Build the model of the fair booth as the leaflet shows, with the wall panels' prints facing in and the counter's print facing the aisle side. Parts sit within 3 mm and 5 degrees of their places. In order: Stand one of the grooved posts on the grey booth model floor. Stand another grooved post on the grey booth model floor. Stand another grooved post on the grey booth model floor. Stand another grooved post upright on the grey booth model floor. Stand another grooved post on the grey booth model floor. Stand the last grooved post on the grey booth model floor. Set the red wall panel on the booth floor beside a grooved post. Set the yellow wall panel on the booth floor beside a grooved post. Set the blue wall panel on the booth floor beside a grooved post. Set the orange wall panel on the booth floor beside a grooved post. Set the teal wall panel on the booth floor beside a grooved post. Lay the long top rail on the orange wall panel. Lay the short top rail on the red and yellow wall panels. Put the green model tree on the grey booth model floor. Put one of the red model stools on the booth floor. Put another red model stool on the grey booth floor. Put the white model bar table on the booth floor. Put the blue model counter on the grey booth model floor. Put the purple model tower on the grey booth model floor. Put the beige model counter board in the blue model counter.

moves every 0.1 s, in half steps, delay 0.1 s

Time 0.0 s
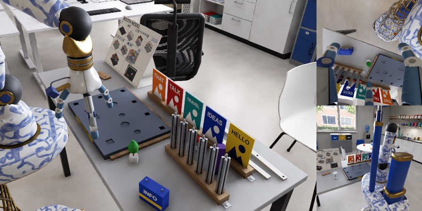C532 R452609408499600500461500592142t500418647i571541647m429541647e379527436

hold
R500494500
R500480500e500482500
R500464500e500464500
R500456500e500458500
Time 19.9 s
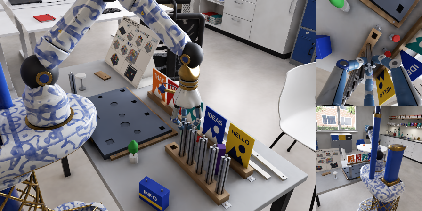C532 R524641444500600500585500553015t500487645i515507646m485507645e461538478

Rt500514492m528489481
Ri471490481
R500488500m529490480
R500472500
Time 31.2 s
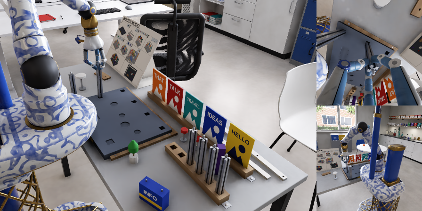C532 R432637548508600495586496550010t500491643i515504644m486506644e386529497

R500504504
R501500507
R501500507
R502500505
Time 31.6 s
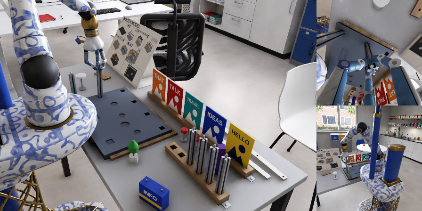C532 R432638549508600495586496550010t500491643i515504644m486506644e386530498

R503502503
R500504500
R498504490507500499500
R496502479512500496500
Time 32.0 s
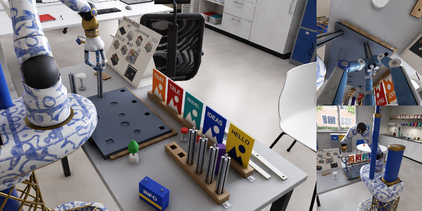C532 R433639549508600496586495550010t500491643i515504644m486506644e386531499

R494500472514500497500
R494502474514500497500e500480463
R495502485e498490480
hold
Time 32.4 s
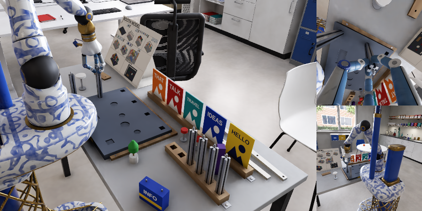C532 R431640544510599506586488549010t500491643i515504644m486506644e386526492

hold
R501508498
R501516498
R501512498
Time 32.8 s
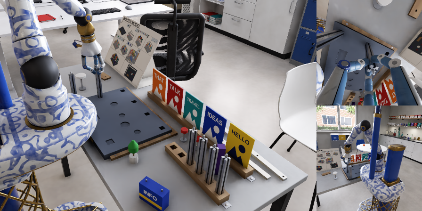C532 R431641544510599506586488550010t500491643i515504644m486506644e386526492

R500504500
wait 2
Rt500511493i478491487m520491488
Rt500504498i492497497m507497497
R500500500t500499500i501500500m499500500
R500496500t500499500i501501500
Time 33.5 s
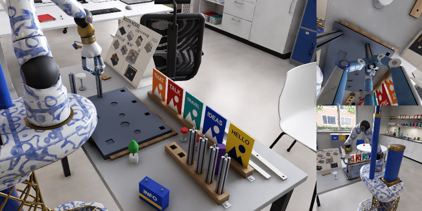C532 R431642544510599506586488550012t500491643i516505645m485506645e386526493

R502482501t500498500i501501500m499501500
R503462499t500498500i501501500m499501500
R504436495t500492501i504504500m496504500
R515422491t500486502i509508500m490508500
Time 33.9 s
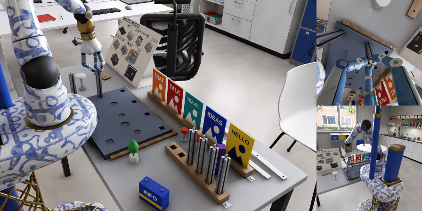C532 R432636544510599506586488550017t500488643i518506645m483507645e387525489

R544442473499500502500t500486502i507507501m492506501
R574472453t500490502i504505501e538484477
R588490443497500501500m498502501
R587496441497500501500
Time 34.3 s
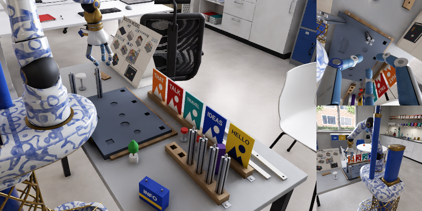C532 R443626537509599506586489550039t500473646i525513646m475513646e393519480

R589498437497500501500t500499501i500501501m500501501
R587498436497500501500
R584500433497500501500t500499500
R580500431497500501500
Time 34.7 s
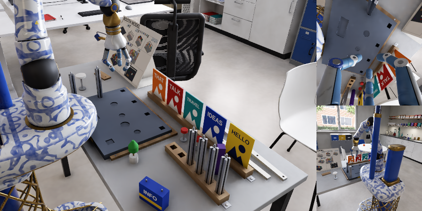C532 R462625522507600505586492550042t500472647i525514647m475514647e403517478

R579500429497500501500e531504513
R577500428e532506517
R577500428497498501500e536508517
R576500425e542510519
